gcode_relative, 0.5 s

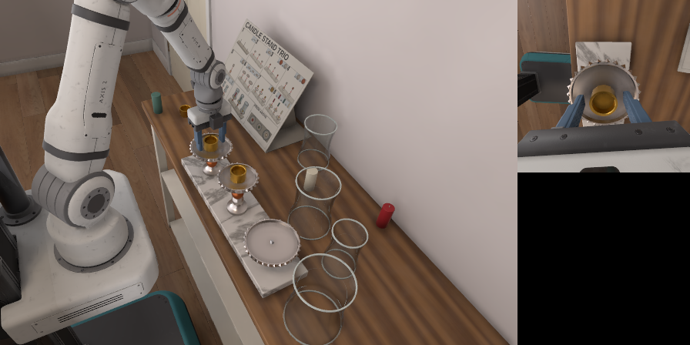R 417 212 139, 0 0 -100, 99 14 0, 62. Base. Camera 117 -595 865, 36 62 -70, 89 -45 6

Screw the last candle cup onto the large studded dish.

G91 G1 X2.2 Y23.4 Z35.8 A0.0 B0.1 C3.5 S62.2
